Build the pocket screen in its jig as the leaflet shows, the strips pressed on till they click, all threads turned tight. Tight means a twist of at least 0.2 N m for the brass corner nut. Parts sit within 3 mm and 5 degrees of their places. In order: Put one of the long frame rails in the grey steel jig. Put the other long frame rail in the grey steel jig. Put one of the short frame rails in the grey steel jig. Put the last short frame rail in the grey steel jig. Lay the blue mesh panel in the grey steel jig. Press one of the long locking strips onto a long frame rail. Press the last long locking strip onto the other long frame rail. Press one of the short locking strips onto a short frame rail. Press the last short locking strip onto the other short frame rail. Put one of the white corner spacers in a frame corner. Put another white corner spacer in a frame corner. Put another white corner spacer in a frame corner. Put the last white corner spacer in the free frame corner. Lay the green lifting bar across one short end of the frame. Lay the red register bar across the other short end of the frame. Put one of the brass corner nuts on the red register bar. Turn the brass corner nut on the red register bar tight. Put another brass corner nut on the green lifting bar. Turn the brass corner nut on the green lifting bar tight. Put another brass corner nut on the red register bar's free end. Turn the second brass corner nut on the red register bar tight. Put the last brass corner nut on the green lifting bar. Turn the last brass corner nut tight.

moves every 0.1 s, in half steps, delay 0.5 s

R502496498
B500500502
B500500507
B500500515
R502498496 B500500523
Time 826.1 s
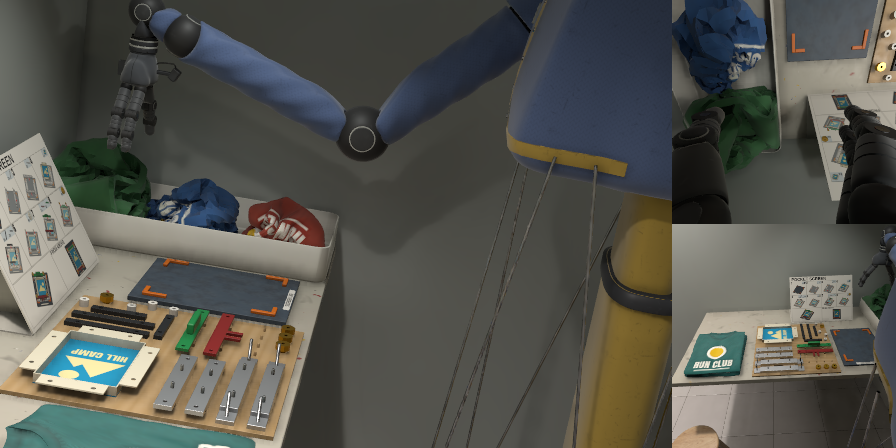C516 R411628811500600500481500402152t500408677i515590678m485590678e533608804

B500500531
B500500539
B500500547
B500500553
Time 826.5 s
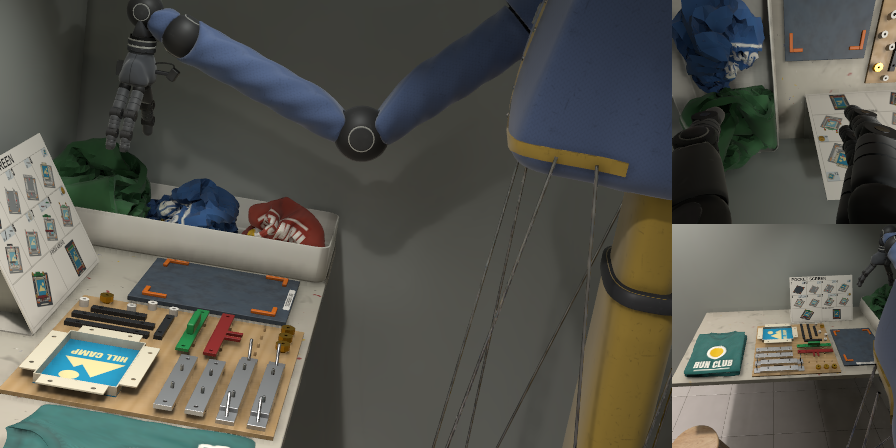C516 R409627806500600500483500401152t500408677i515590678m485590678e532607802

B500500559
B500500565
B500500570
B500500574
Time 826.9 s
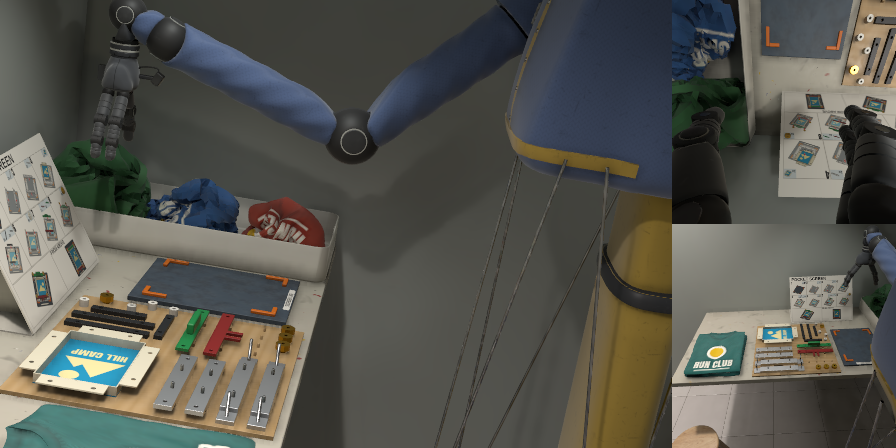C516 R403628780500600500494500400152t500408677i515590678m485590678e526607790

B500500579
B500500583
B500500585
B500500586
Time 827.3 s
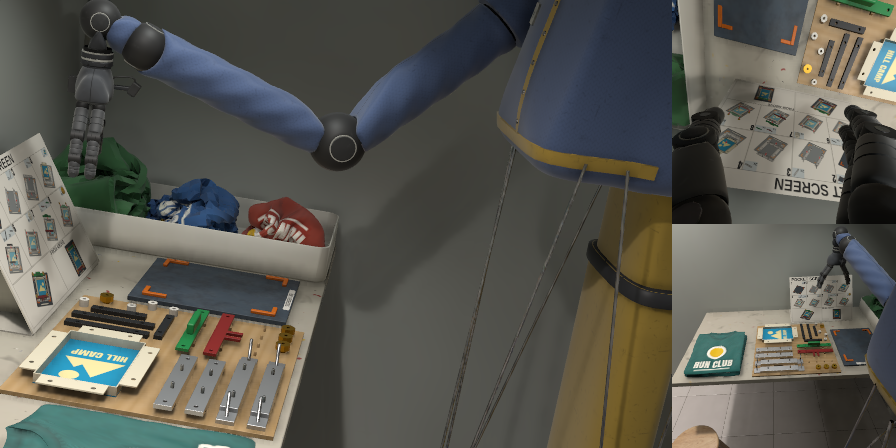C516 R400628737500600500513500401152t500408677i515590678m485590678e518607768

B500500587
B500500588
B500500588
B500500587
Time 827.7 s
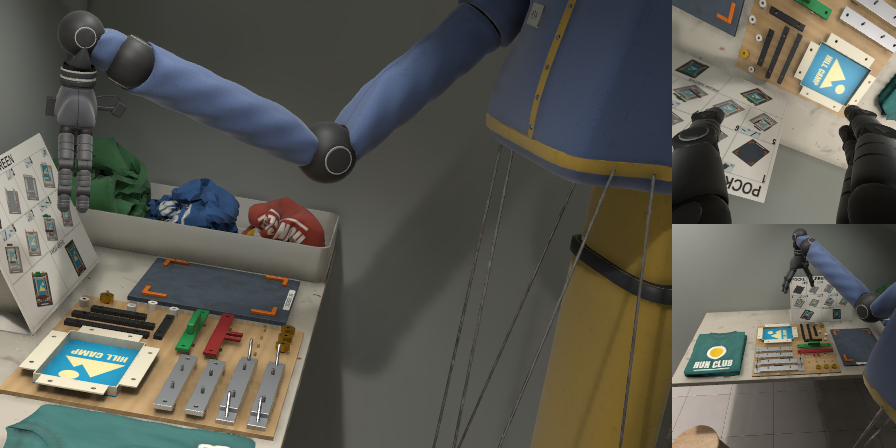C516 R407628680500600500535500406152t500408677i515590678m485590678e514607739

B500500585
B500500582
B500500578
B500500574
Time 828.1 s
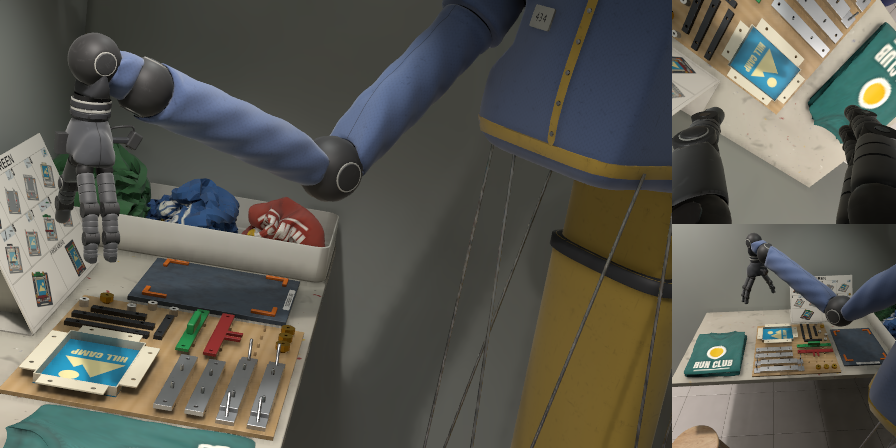C516 R429628624500600500558500418152t500408677i515590678m485590678e518607707

B500500569
B500500565
B500500559
B500500552
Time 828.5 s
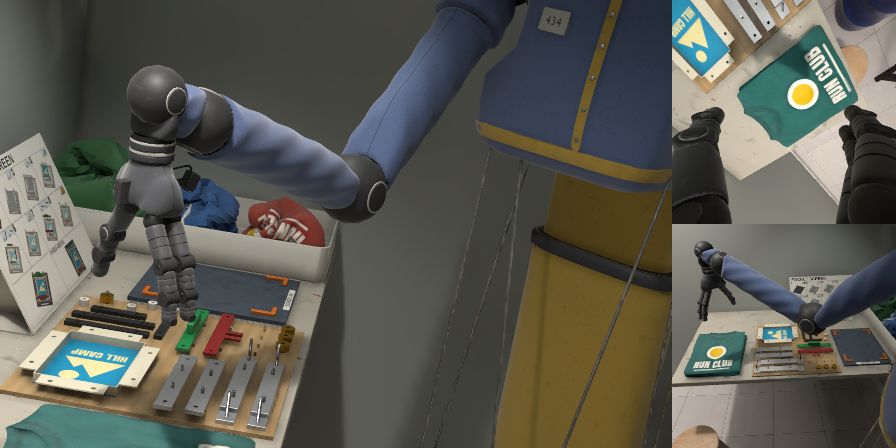C516 R462628577500600500575500434152t500408677i515590678m485590678e529607679

B500500545
B500500538
B500500531
B500500522
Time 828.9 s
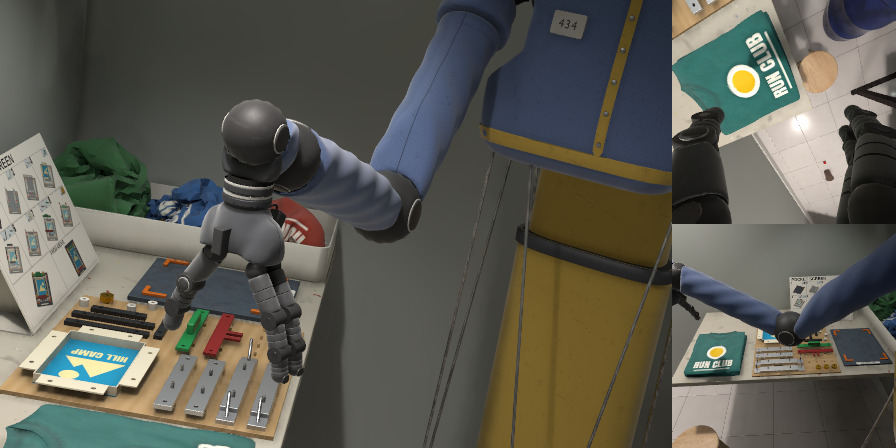C516 R495628546500600500586500450152t500408677i515590678m485590678e542607660

B500500514
B500500507
hold
hold
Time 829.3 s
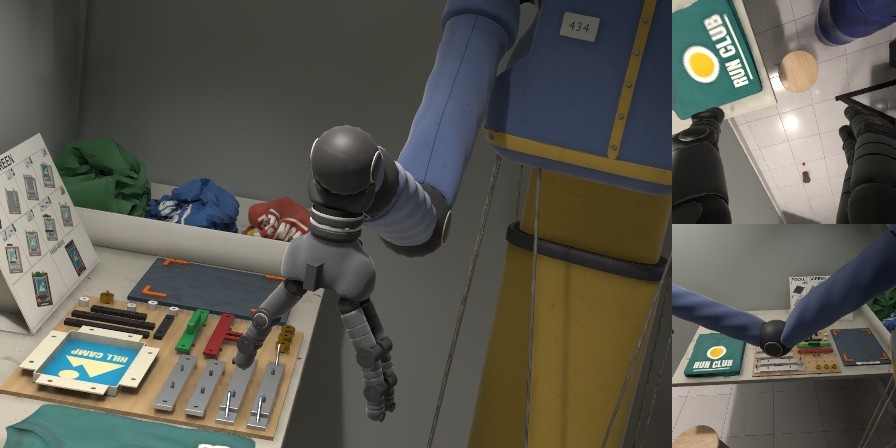C516 R518628531500600500592500460152t500408677i515590678m485590678e552608649

R500502502t500503500i500497500m500497500
R496508502t500512500i500489500m500489500
Ri500488500m500488500
Rt500510499i500489499m500489499
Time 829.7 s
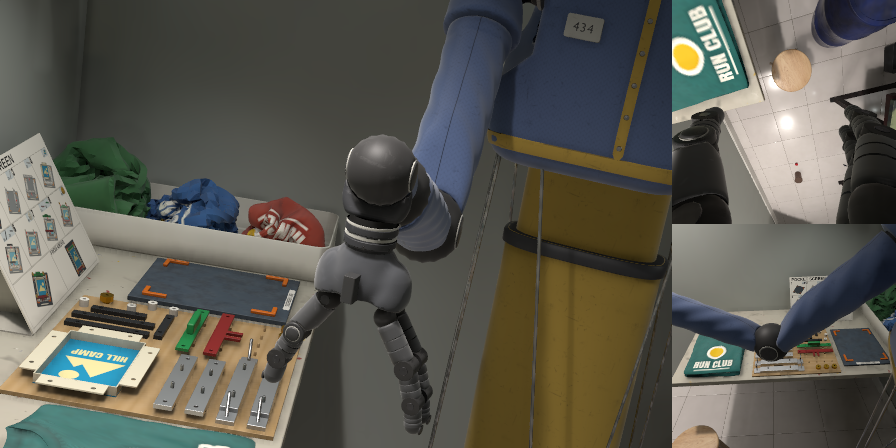C516 R524628528500600500593500462152t500408677i515590678m485590678e554608647

Rt500508499i500490499m500490499
Rt500507500i500489500m500489500
Rt500506500i500488500m500488500
Rt500506500i500487500m500487500
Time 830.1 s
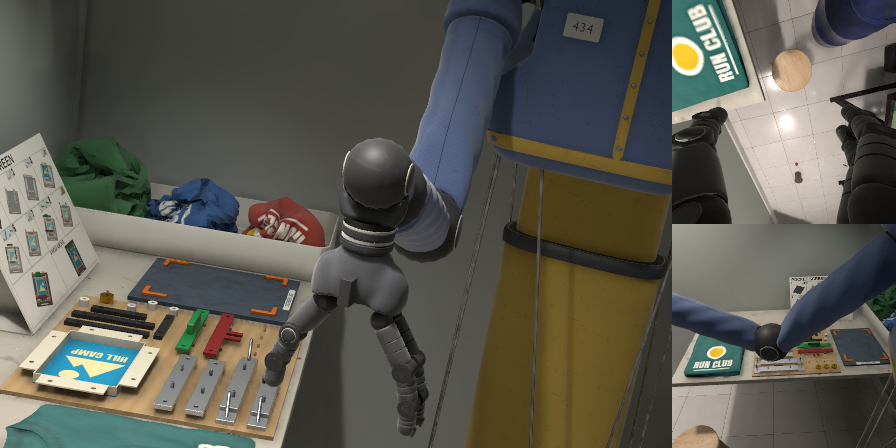C516 R523629528500600500593500462140t500418677i515580679m485580679e554608647

R504496502t500507500i500488500m500488500
R506494502t500508500i500488500m500488500
Rt500508500i500488500m500488500
R504496502t500509500i500488500m500488500
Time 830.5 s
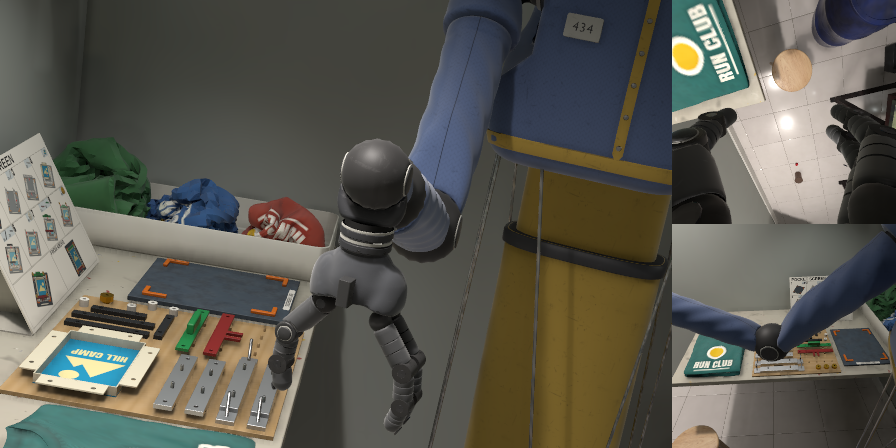C516 R523629528500600500593500462118t500427677i515568678m485568678e554608647

Rt500509500i500488500m500488500
Rt500510500i500488500m500488500
Rt500510500i500488500m500488500
Rt500510500i500488500m500488500
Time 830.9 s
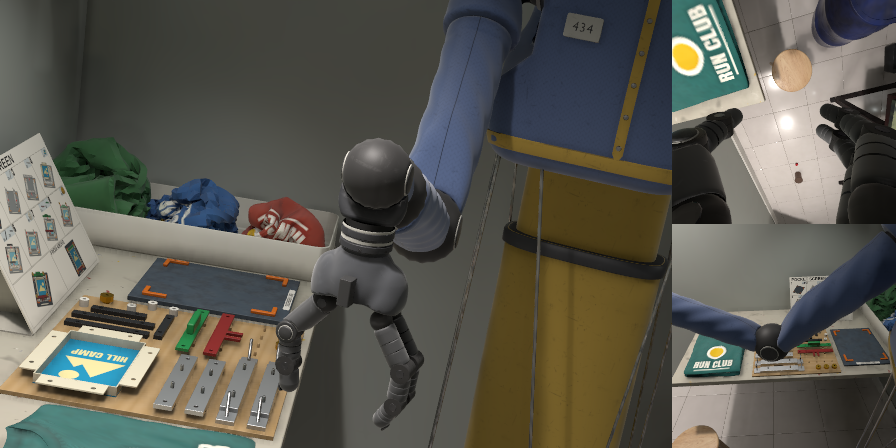C516 R523629528500600500593500462095t500435677i515553678m485553678e554608647

Rt500512500i500488500m500488500
Rt500512500i500495500m500495500
R502494502500500502500t500512500i500495500m500495500
R498492500498500504500t500512500
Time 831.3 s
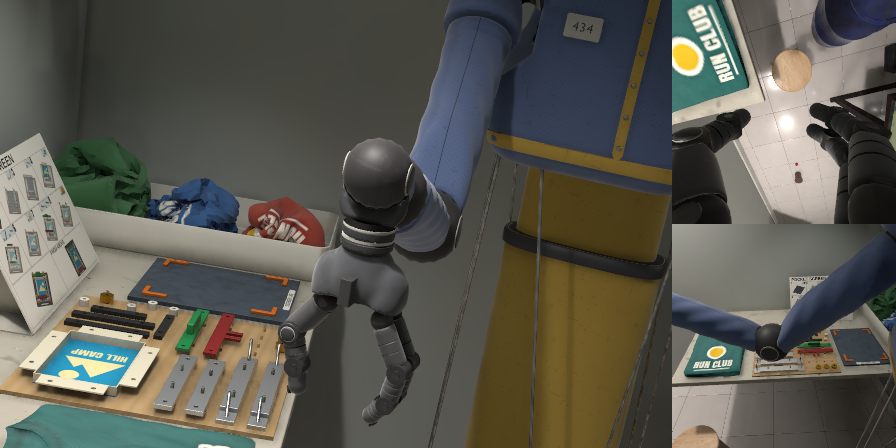C516 R523629528500600500593500462070t500447677i515539678m485539678e554608647

R492488499496500506500t500502500
R486486497497500510500t500511497i500490498m500490498
R484482497497500512500t500505500i500499500m500499500
R482478495495500514500t500511497i500494498m500494498e480494501
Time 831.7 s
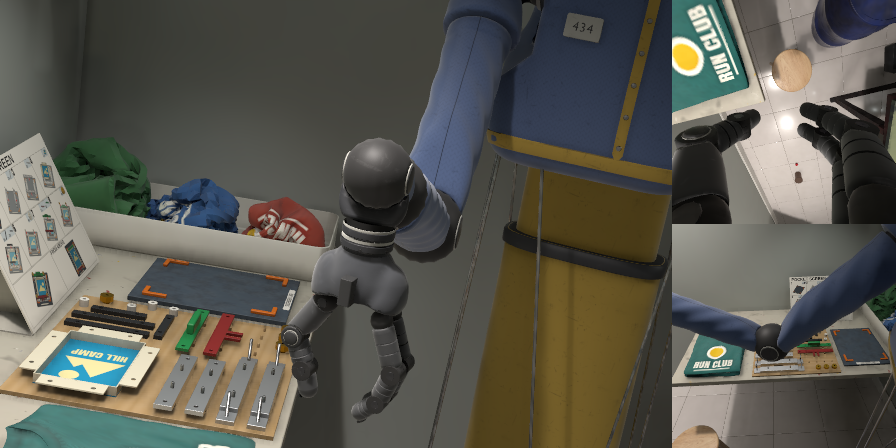C516 R523629528500600500593500462047t500460677i515530678m485530678e554608647

R480474493491500517500t500500501i500504501m500504501e478496503
R476472494491500519500i500504501m500504501e470496506
R474470494489500521500e464496506
R475466492487500523500e460494509
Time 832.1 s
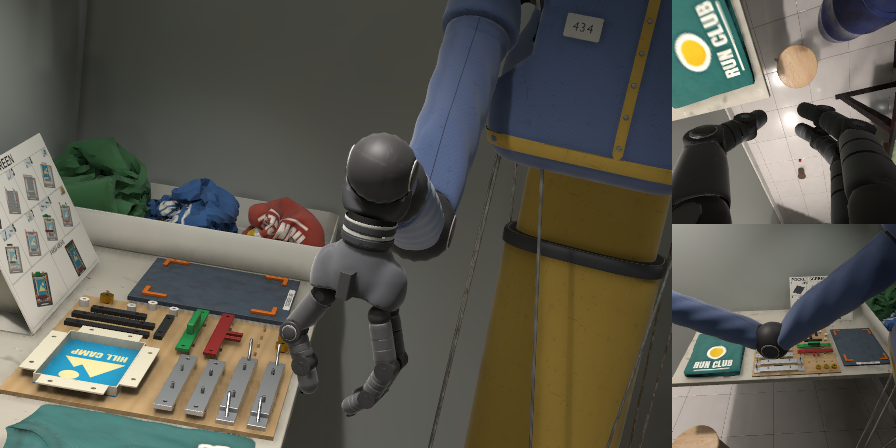C516 R520626527493600498592506462030t500471675i515523677m485523677e550608648

R475464492488500525500e457494511
R479462491486498525500e453492511
R481462491486496525500e451494515
R486460493484494525500e449492517
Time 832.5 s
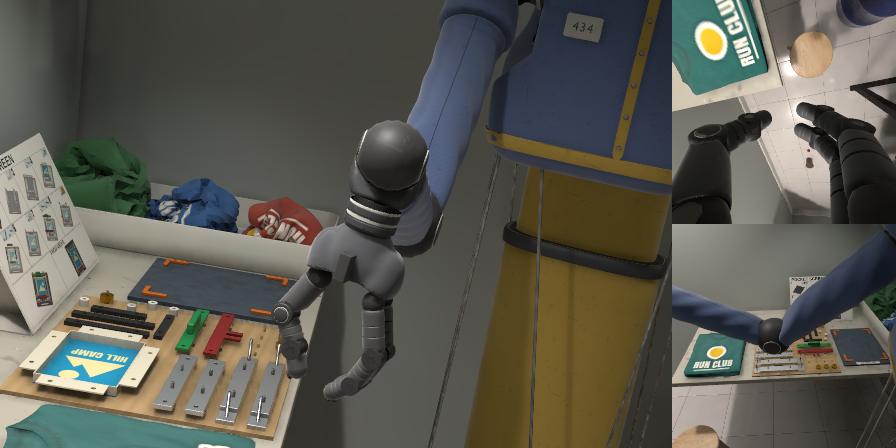C516 R514621526480598492591515462033t500471676i515527678m485527678e545608650

R492464495484492525500e445492520
R496468496484490525500e443490524
R502472498481490523500e441488524
R506478498481488519500e440488526
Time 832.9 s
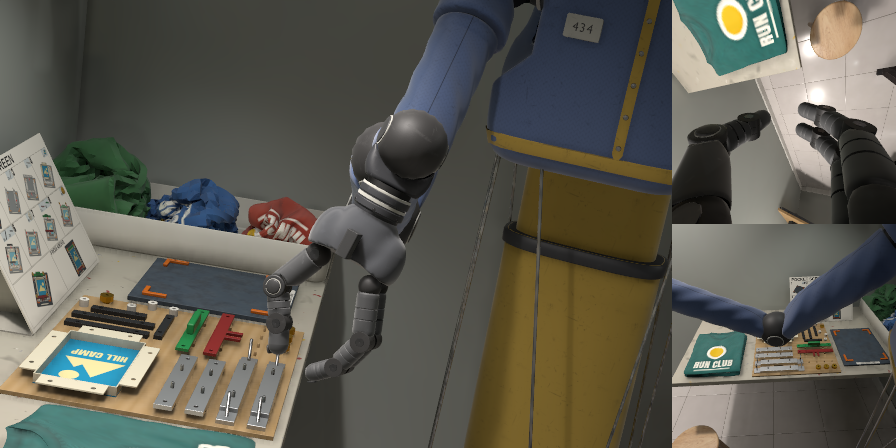C516 R508614523463591483587528460034t500471676i515527678m485527678e535607653

R512484497479488515500e438486528
R514488497479486511500e436484530
R512486495481484509500e434476528
R510484495482480505500e432472529
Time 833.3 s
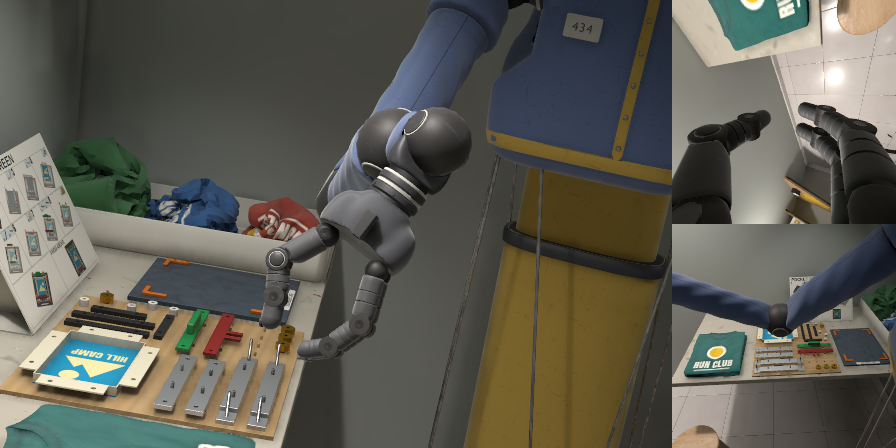C516 R506607522448580470583540461034t500471676i515527678m485527678e523605658

R508486499484478503500e432468531
R510494505486478501500e430466533
R513502513490478501500e428464535
R515510521492478499500e430462539
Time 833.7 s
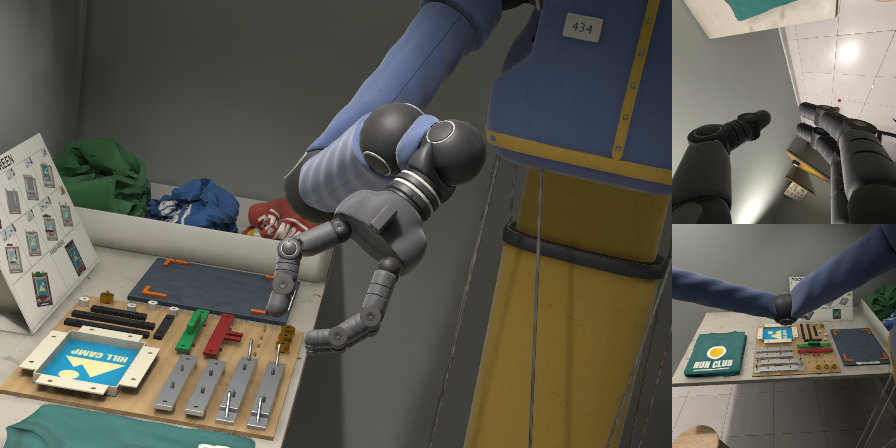C516 R508605520444569454583543463034t500471676i515528678m485528678e509601664

R514520529496478496500e433460541
R513532539500480494500e433460543
R511538547503480492500e435458544
R510544557507480489500e437458548
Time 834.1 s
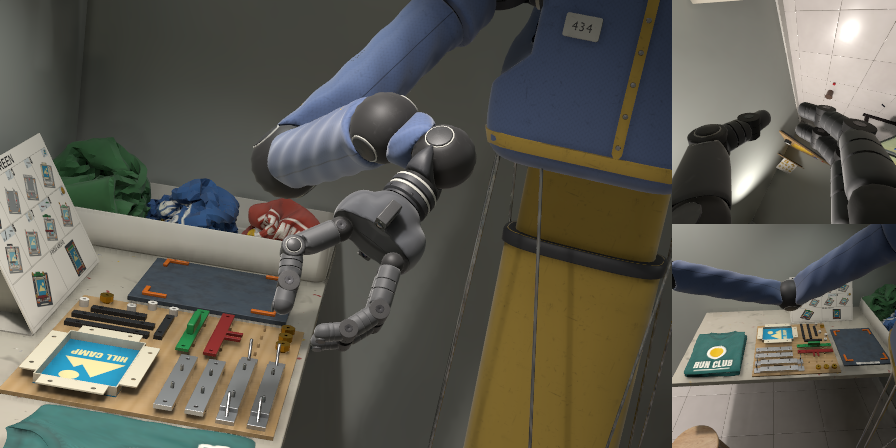C516 R510604521450562439586542472034t500471676i515528678m485528678e494594671

R506552568511482489500e439456550
R503556576513484489500e441454550
R500560584517486489500e443454552
R496564592519490487500e447454552
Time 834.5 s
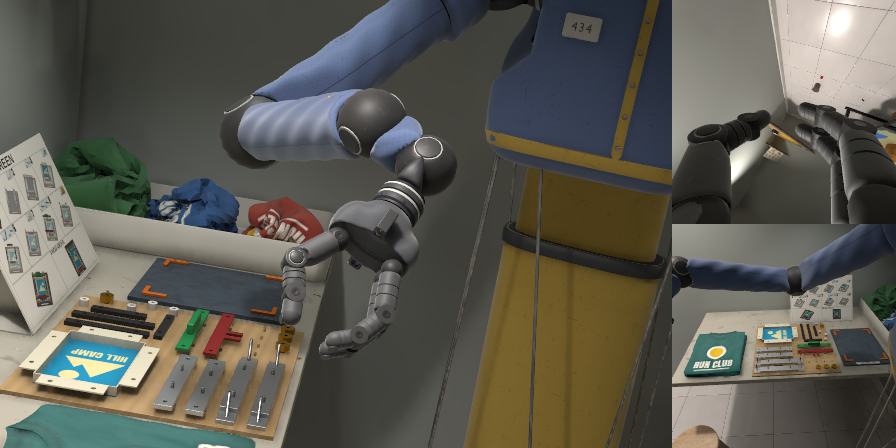C516 R513610528460562432590539483034t500471676i515528678m485528678e480585680

R493564601521492487500e449452553
R489562607523494486500e453454553
R487560613525496486500e457454553
R484558617527498486500e461456553
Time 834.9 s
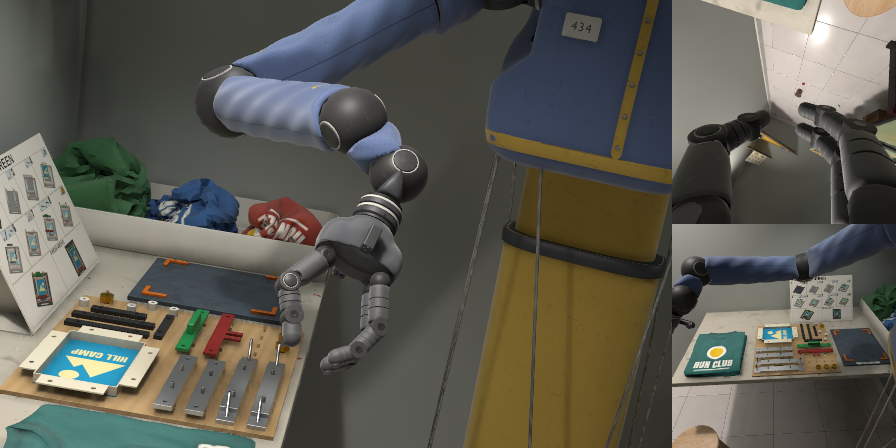C516 R514623544472569434594534496034t500471676i515528678m485528678e468576690

R484554621527500486500e463456553
R484550623527502486500e467458550
R482546623527504488500e471460548
R482540621527506488500e475462548
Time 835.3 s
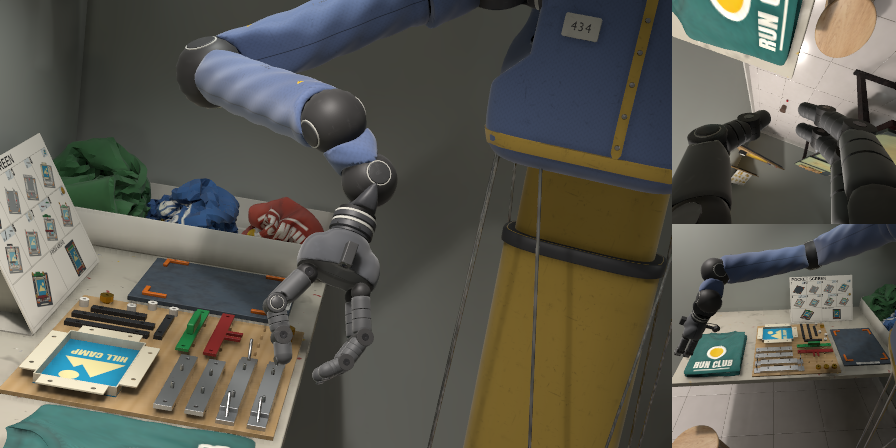C516 R511637566482580444597525505034t500471676i515528678m485528678e458567702

R484534617527508488500e477464546
R488528615525508490500e481466541
R487524611525508490500e483468539
R489520605523508490500e485472541
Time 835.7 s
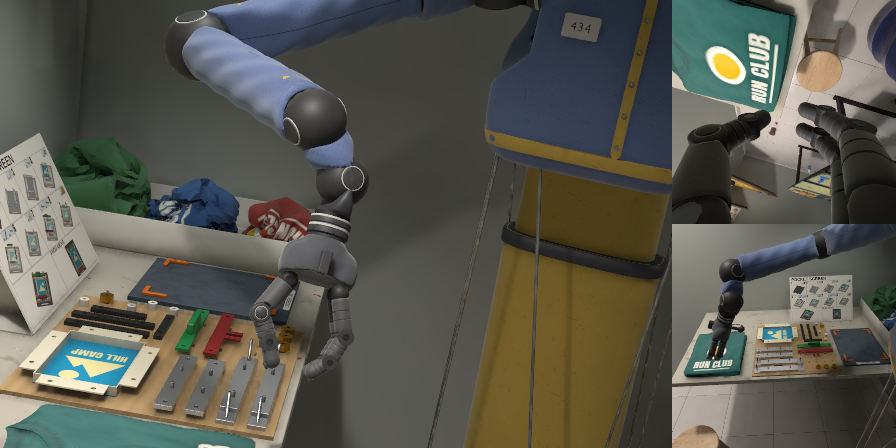C516 R508649592489591459599516507034t500471676i515528678m485528678e451558713

R490516597522508493500e488478537
R494512587520508495500e490480531
R493508579520508495500e490478527
R497504570518506495500e492482525
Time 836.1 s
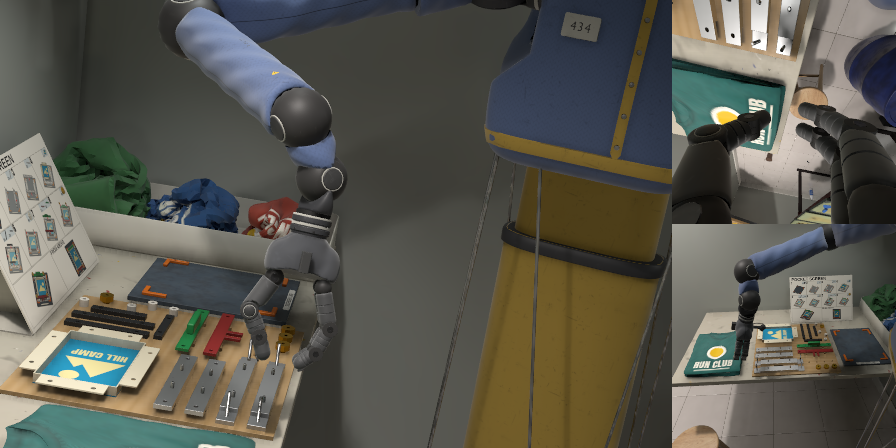C516 R504656617494597476600507503034t500471676i515528678m485528678e447551723

R496502560514506495500e494484524
R499502550512506497500e495488518
R501500540510504497500e495488516
R500500530508502497500
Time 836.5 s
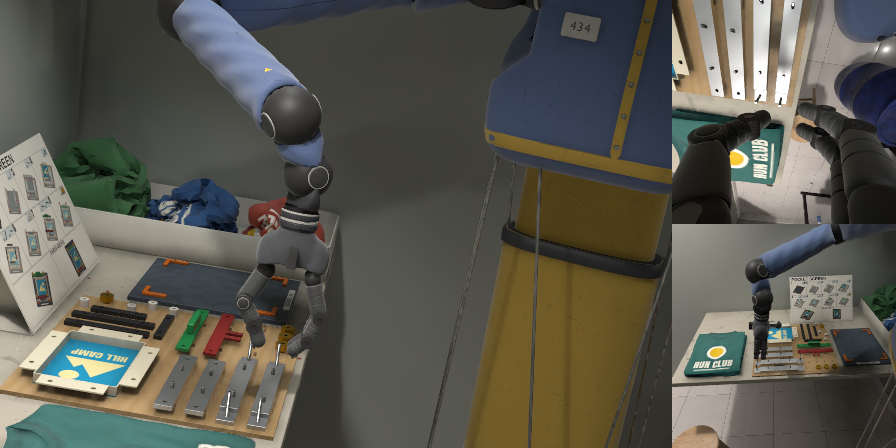C516 R502659637497599489600503498034t500471676i515528678m485528678e445547730

R501498520
R503498510502502500500
hold
hold
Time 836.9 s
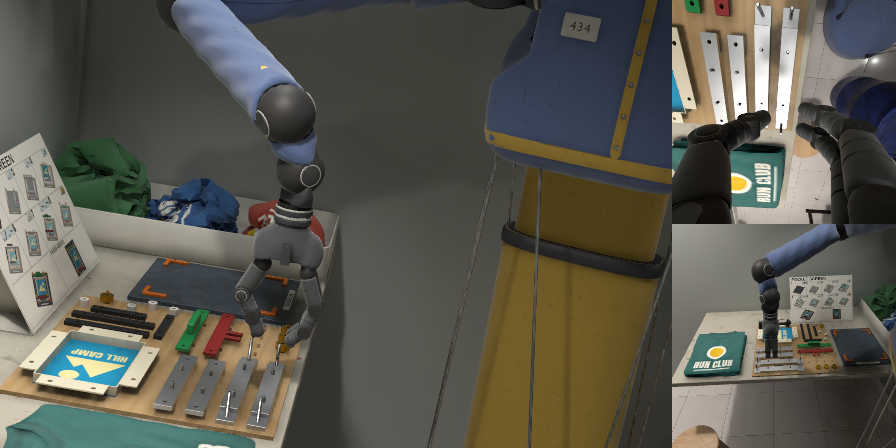C516 R501660648499600498600500494034t500471676i515528678m485528678e443544734

hold
hold
R504482504
R507474510
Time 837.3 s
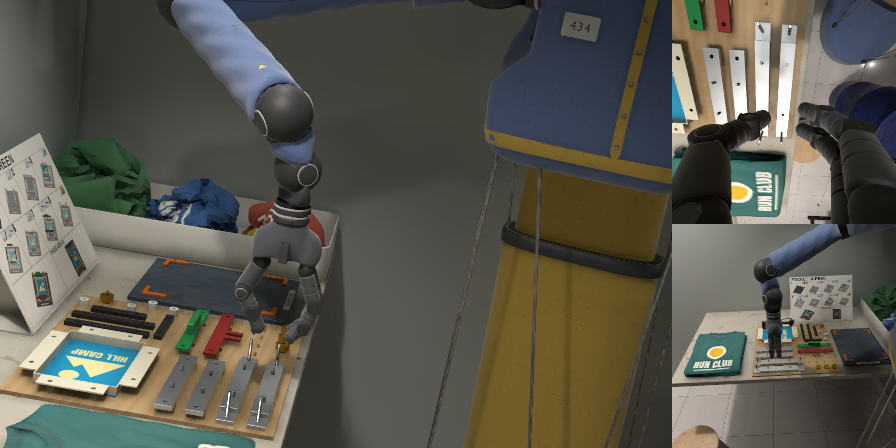C516 R501661651500600500600500493034t500471676i515528678m485528678e443543735

R507490516
R509520517
R507550516
R507572510
R504578504
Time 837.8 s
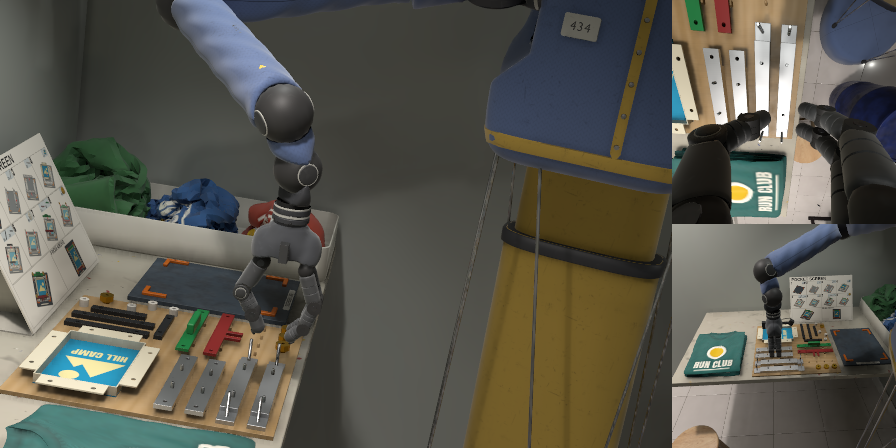C516 R501659651500600500600500493034t500471676i515528678m485528678e443542736

R504570504
R502554504
R502538502e504512498
R504518502
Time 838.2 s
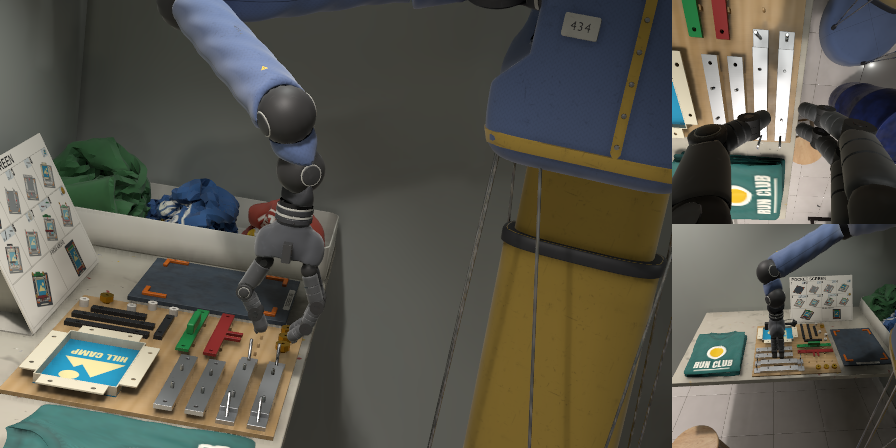C516 R502665654500600500600500493034t500471676i515528678m485528678e444546737

hold
hold
hold
R502510500
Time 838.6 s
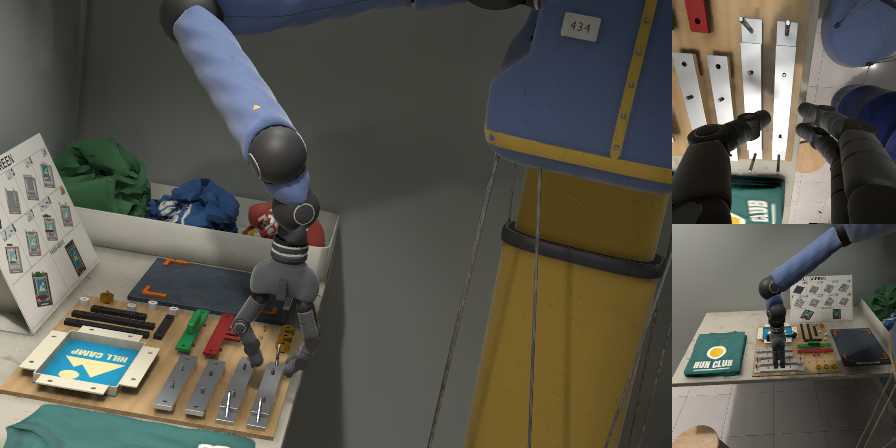C516 R502679654500600500600500493034t500471676i515528678m485528678e446552735

R502524500
R502528500
R502522500
R504512502
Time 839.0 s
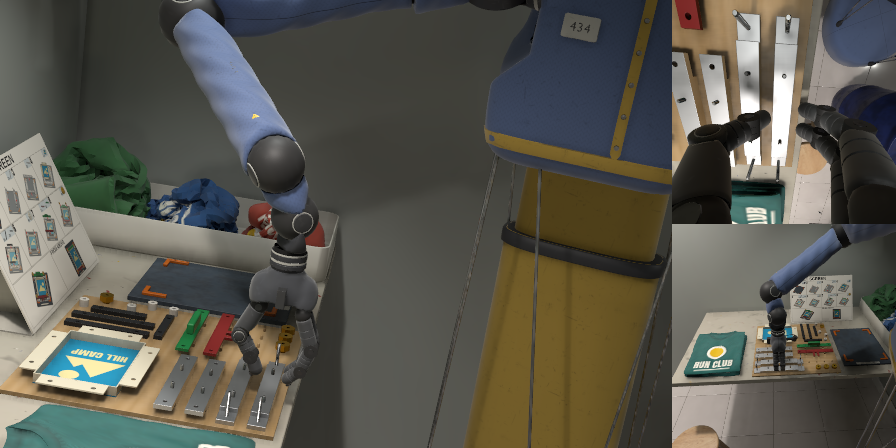C516 R502681654500600500600500493034t500471676i515528678m485528678e445552735

R506502502
R512496501
R516496499
R518498499
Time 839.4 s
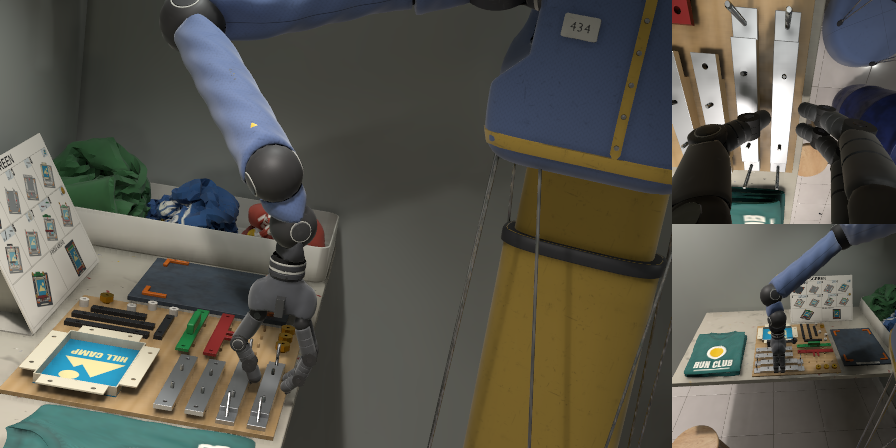C516 R502686654500600500600500493034t500471676i515528678m485528678e446554734

R514498499t500496501i500505500m500505500
R510498501t500495501
Rt500494500
Rt500497500
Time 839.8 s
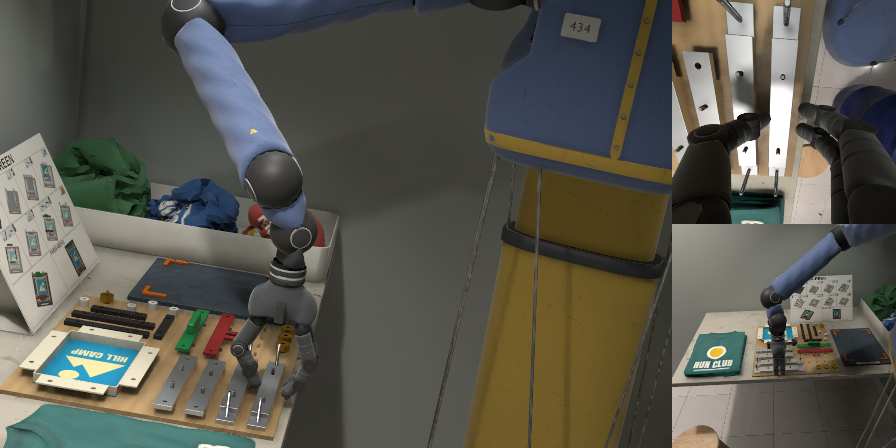C516 R504687654500600500600500493035t500470676i515528678m485528678e447555734

Rt500500499
hold
hold
R498502500t500502500i500498500m500498500
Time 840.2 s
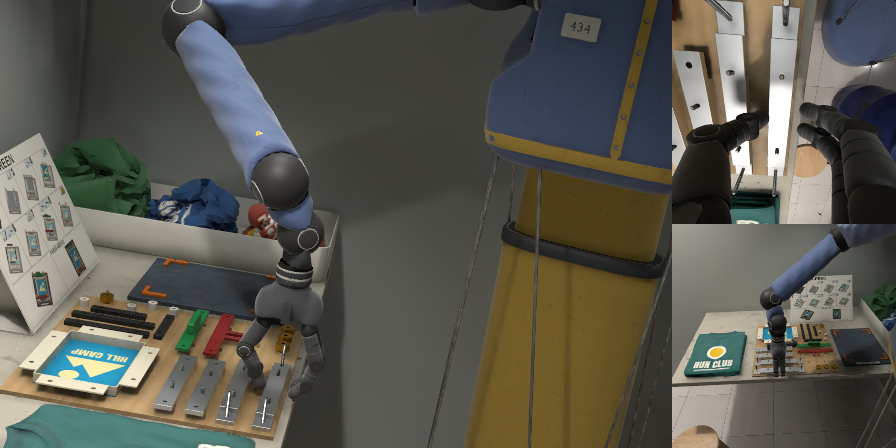C516 R505687654500600500600500493042t500467677i515531678m485531678e447556733

R492506499500502500500t500506499i500494499m500494499
Rt500507500i500492500m500492500
R498500500t500503500i500498500m500498500
Rt500513496i500490497m500490497
Rt500525490i500481493m500481493
Rt500531487i500475491m500475491
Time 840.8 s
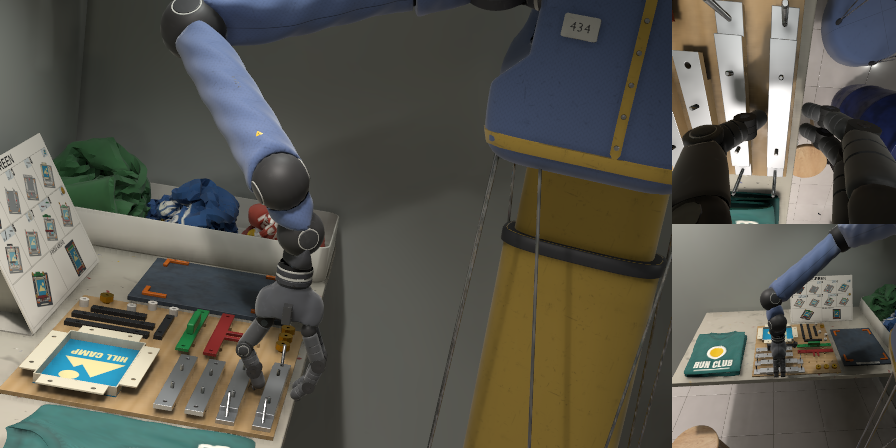C516 R505688654500600500600500493042t500467676i515532678m485532678e447556733

Rt500527488
Rt500527488i500477492
Rm500478492
hold
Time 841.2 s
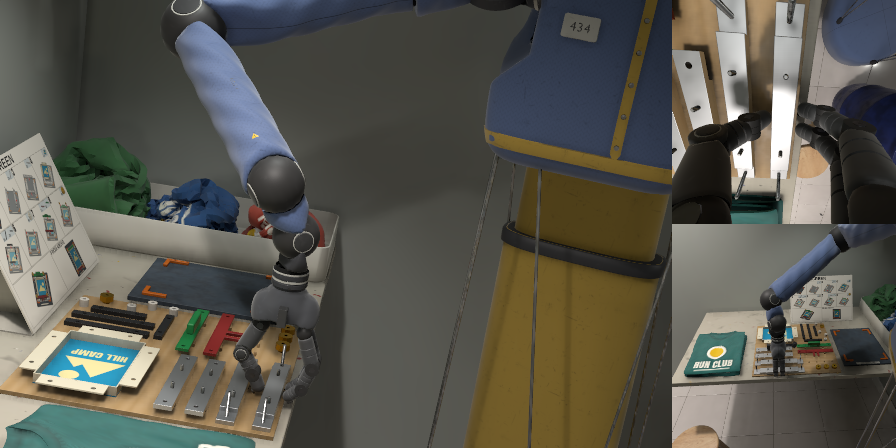C516 R504688654500600500600500492026t500475675i515524677m485524677e447556733

hold
R502476502
R501454508500498498500
R496440528500492498500
R488442555502484498500t500482510i500513506m500513506
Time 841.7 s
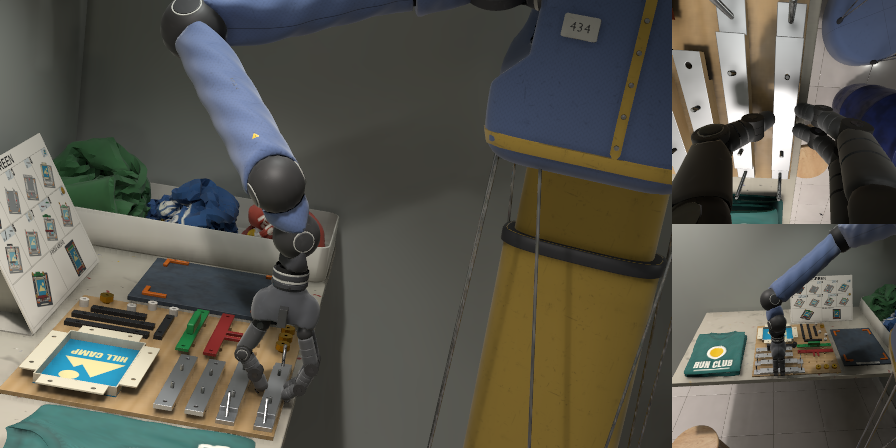C516 R504688654500600500600500492023t500477675i515523677m485523677e447556733

R481452581502474498500t500481510
R486474563500480498500t500482509
hold
R502498500502498500500
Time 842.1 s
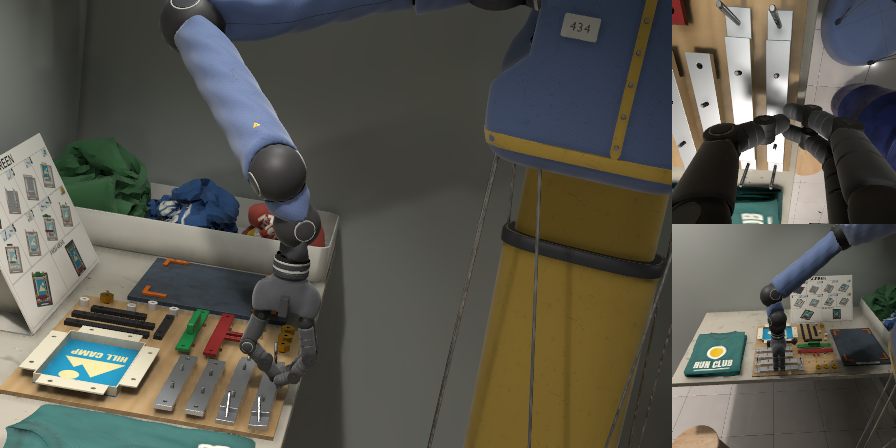C516 R504681656501600500600499494000t500497666i515507672m485507671e446552737

hold
hold
hold
R505488486500504500500t500498500i500502500m500502500
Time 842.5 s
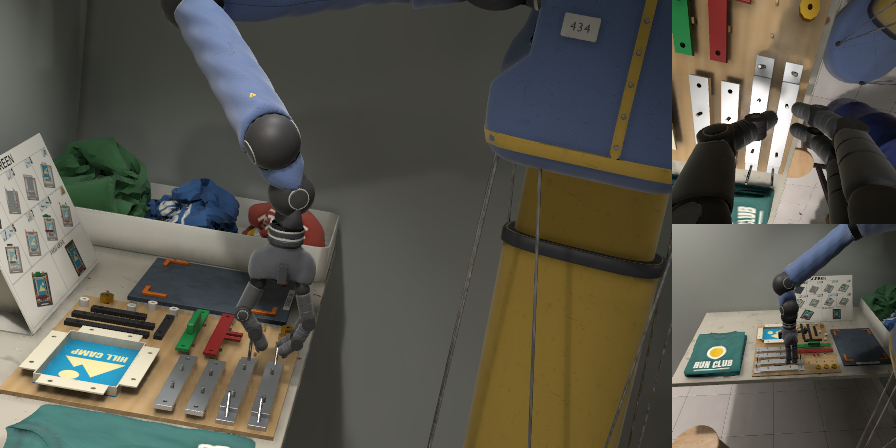C516 R501675667502600500600498507019t500478676i515520678m485520678e443545748

R508484463500510500500t500493500i500507500m500507500
R510494443500516502500
R510512437500518504500
R509538451498514504500
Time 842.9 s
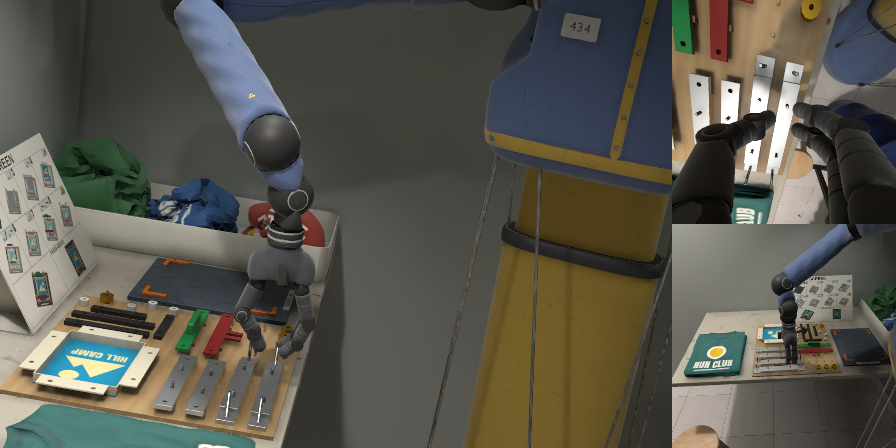C516 R501675667502600501600498507020t500478677i515520678m485521678e443545748

R506556472498508504500
R503558492
R504542500
R504522504
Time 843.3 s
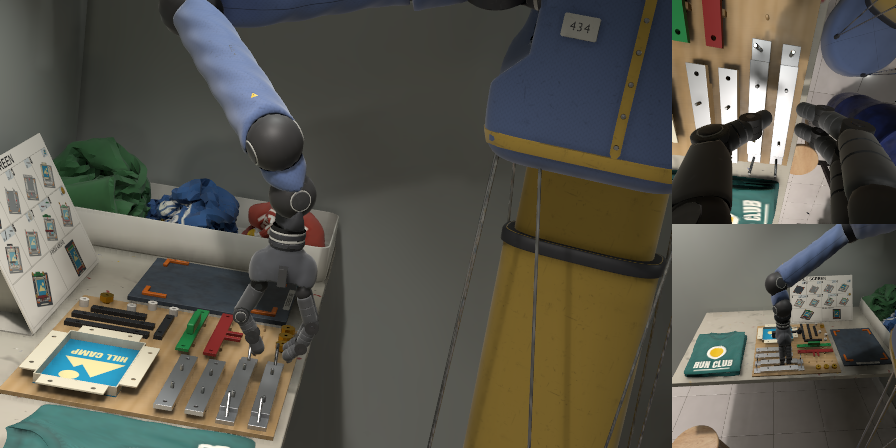C516 R502675657501600501600499497033t500471677i515527678m485527678e445549739

R508504499
R514498499
R520498499
R522498501
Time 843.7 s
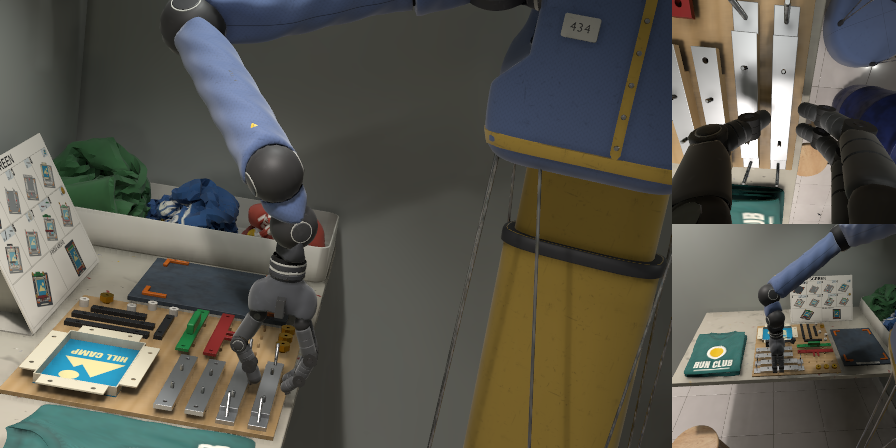C516 R502686653500600500600500494034t500471677i515527678m485528678e447556734

R520498501t500496500i500505500m500504500
R512498501t500494500m500505500
Rt500494500
hold
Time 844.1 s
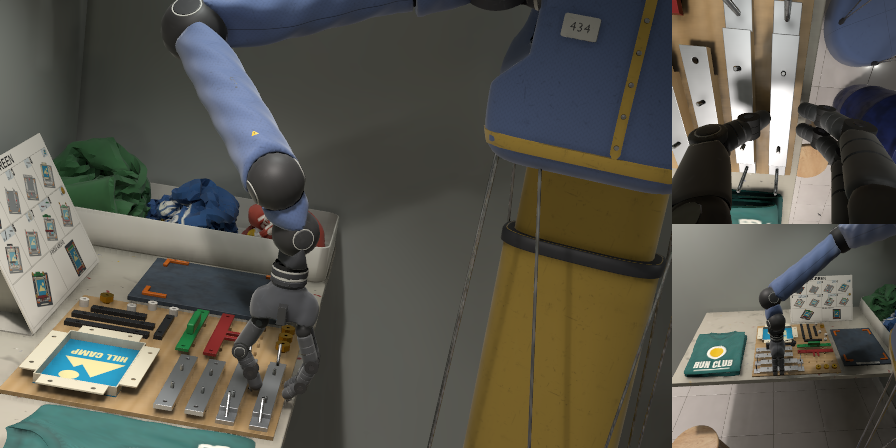C516 R504687653500600500600500494034t500471677i515527678m485528678e448557733

Rt500499500
Rt500501500
hold
hold
